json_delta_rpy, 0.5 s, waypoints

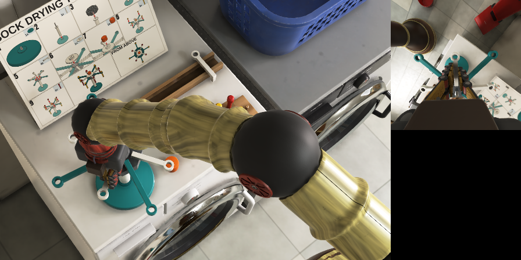R 631 68 241, -1 0 -100, 92 38 -1, 11. Base. Camera 253 343 1496, 22 -35 -91, -78 -62 5

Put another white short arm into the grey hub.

{"arm": {"position": {"x": 3.1, "y": 2.5, "z": -4.0}, "rotation": {"roll": 0.2, "pitch": -0.1, "yaw": -1.9}, "grip": 0.00}, "base": {"forward": 0.6, "left": 0.0, "turn_left": 0.0}}
